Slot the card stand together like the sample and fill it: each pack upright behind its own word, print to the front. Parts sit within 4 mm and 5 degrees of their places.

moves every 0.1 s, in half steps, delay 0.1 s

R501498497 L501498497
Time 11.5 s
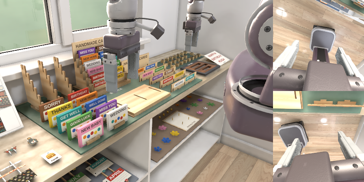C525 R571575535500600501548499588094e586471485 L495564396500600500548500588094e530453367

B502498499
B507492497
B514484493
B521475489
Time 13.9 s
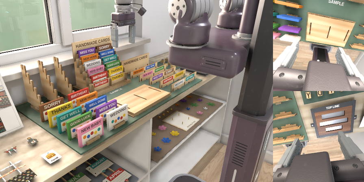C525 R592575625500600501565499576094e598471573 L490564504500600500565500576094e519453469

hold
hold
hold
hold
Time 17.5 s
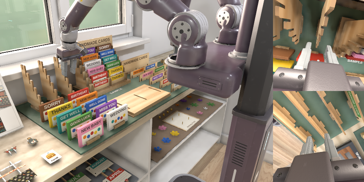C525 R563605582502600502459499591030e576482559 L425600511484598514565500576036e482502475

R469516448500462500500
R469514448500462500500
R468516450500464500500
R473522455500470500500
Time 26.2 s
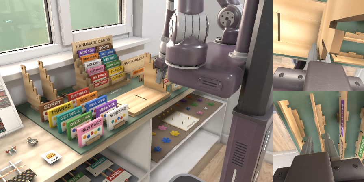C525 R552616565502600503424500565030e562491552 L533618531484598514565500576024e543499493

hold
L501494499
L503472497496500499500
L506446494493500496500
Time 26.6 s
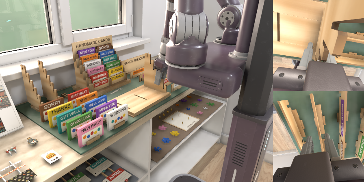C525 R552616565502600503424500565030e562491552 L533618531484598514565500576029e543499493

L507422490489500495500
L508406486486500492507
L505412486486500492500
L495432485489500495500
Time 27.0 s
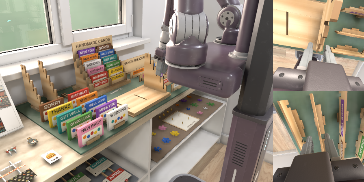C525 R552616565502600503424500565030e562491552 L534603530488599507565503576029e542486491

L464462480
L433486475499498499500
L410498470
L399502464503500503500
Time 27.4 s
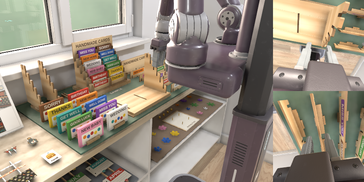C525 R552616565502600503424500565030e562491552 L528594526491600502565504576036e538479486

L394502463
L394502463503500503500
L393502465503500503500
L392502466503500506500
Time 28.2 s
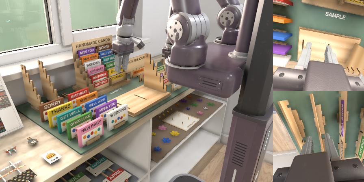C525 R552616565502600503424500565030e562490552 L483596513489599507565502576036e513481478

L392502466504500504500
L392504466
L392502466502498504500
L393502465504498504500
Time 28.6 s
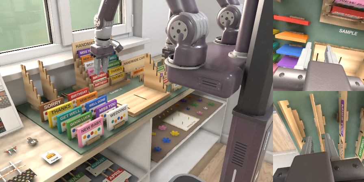C525 R552616565502600503424500565030e562490552 L460597506487599509565501576036e501485473

L393502465504500504500
L393502465
L393504465502500504500
L393504467504500504500
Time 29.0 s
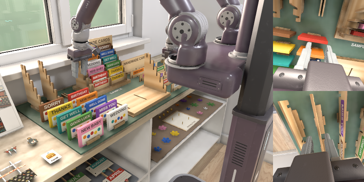C525 R552616565502600503424500565030e562490552 L438598499486598511565500576036e489492468

L402504478
L415506491502500504500
L441506504
L465504511
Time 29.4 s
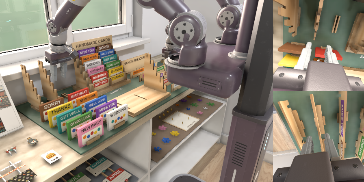C525 R552616565502600503424500565030e562490552 L417599494485598513565499576036e479503465

L485500510
hold
hold
hold
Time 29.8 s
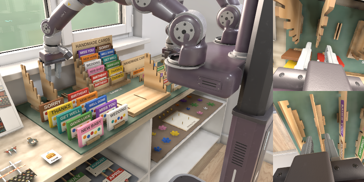C525 R552616565502600503424500565030e562490552 L412600496484598513565500576036e476507466

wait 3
L503498500
hold
hold
L499518504
L494540506
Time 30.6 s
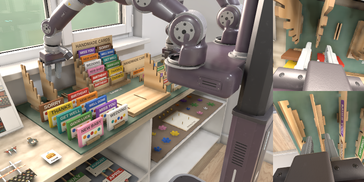C525 R552616565502600503424500565030e562490552 L412600496484598513565500576036e476507466

L493556507
L492560509
L493554507501500501500
L496544504
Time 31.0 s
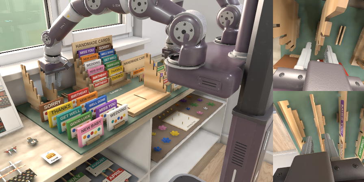C525 R552616565502600503424500565030e562490552 L410612498484598513565500576036e474517468

L497532503
L497524503
hold
L500502500
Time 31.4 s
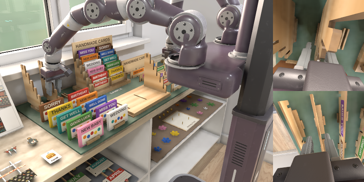C525 R552616565502600503424500565030e562490552 L409619499484598514565500576036e472524468

hold
L504498498500500500464
hold
hold
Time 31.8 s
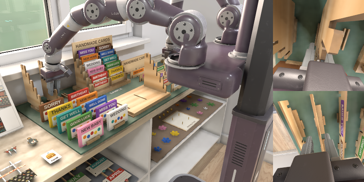C525 R552616565502600503424500565030e562490552 L409619499484598514565500576010e472525468

hold
L500494500
L501476499
L504454498
L508428494
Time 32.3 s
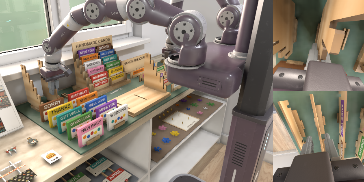C525 R552616565502600503424500565030e562490552 L409618499484598514565500576010e472524468

L514412491
L527408489
L545416488
L572440488
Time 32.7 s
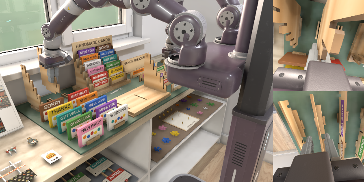C525 R552616565502600503424500565030e562490552 L412601497483598514565500576010e476509466

L596466489
L609482490
L612488493
L613492500
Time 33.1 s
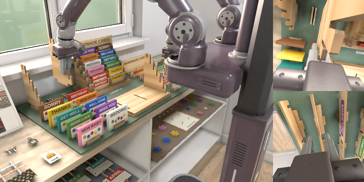C525 R552616565502600503424500565030e562490552 L429593495483597514565501576010e487491465

L613494511
Re500500500 L611494525e551460518
L607496538
L602496550
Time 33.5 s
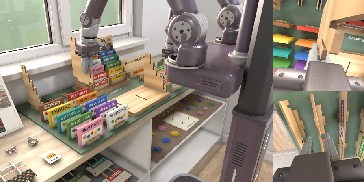C525 R552616565502600503424500565030e562490552 L452591498483598514565501576010e499481466

L599500555
L599502555
L602508547501500499500
L607514530
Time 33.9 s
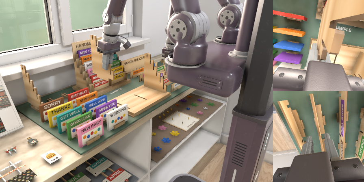C525 R552616565502600503424500565030e562490552 L475592510483598513565501576010e513478474

L609520513
L610526497
L610532486
L600540479
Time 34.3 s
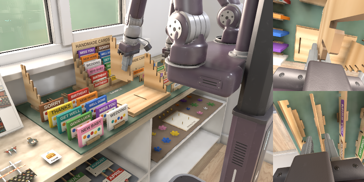C525 R552616565502600503424500565030e562490552 L494595512483598514565501576010e521478476

L586546479
L560554483
L538558489
L518550492
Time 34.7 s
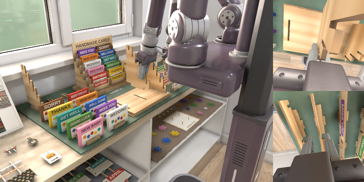C525 R552616565502600503424500565030e562491552 L512605509483598514565500576010e532486472

L507534496
L503516497
hold
L501498499
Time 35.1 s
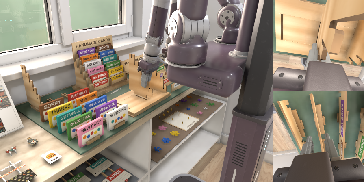C525 R552616565502600503424500565030e562491552 L514613508484598514565500576010e532494473

hold
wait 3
L500498497
hold
hold
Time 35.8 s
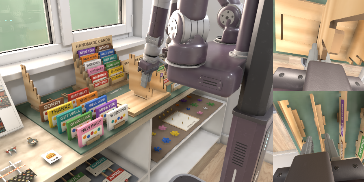C525 R552616565502600503424500565030e562491552 L514613508484598514565500576010e532494473

hold
L500506497
L500512497
L500514497
L501512499
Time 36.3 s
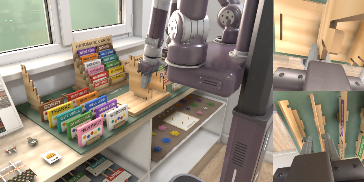C525 R552616565502600503424500565030e562491552 L514615508484598514565500576010e532495473

hold
hold
hold
L500508497
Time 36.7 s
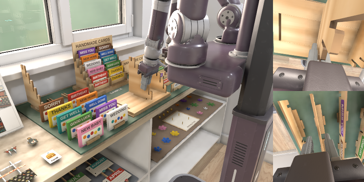C525 R552616565502600503424500565030e562491552 L514616508484598514565500576010e532497473

L500518497500500500519
L501514499
hold
hold
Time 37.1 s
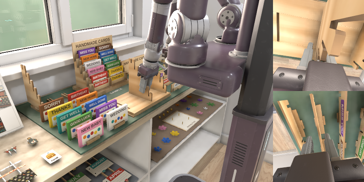C525 R552616565502600503424500565030e562491552 L514619508484598514565500576029e532499473

L500494497
L503472494497500497500
L506444494493500496500
L508420491487500493500
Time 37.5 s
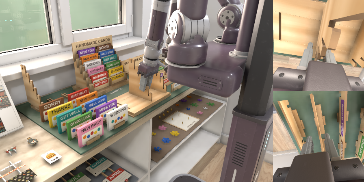C525 R552616565502600503424500565030e562491552 L514615508485598512565500576029e532497474

L510408490486500492507
L505416489486498492500
L494434486489500495500
L466462481494500497500
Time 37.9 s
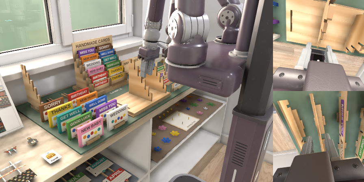C525 R552616565502600503424500565030e562491552 L515598506490599503564504576036e530478477

L431486476
L407498473501500501500
L395502472503500503500
L390502470503500503500
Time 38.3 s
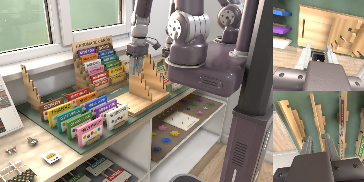C525 R552616565502600503424500565030e562491552 L500595501491600503565504576036e523475474

L387502470503500503500
L386502469504500504500
L386502469503500506500
L389502469503500506500
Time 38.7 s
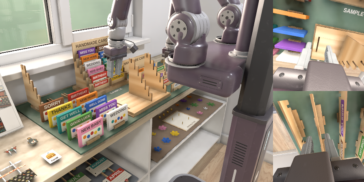C525 R552616565502600503424500565030e562490552 L476596495490599506565502576036e509477470

L389502469503500506500
L389504469
L387502470504500504500
L387502470504500504500
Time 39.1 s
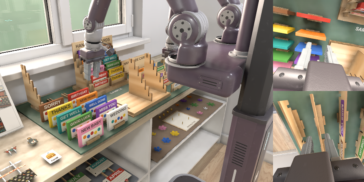C525 R552616565502600503424500565030e562490552 L453597489488599508565502576036e497482466

L387502470503500506500
L389504469503500506500
L389504469
L387502470504500504500
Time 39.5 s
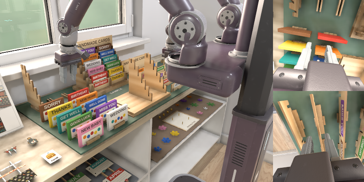C525 R552616565502600503424500565030e562490552 L429598483486598511565501576036e485491461

L389502472
L398504483504498504500
L409506494
L435506505502500504500
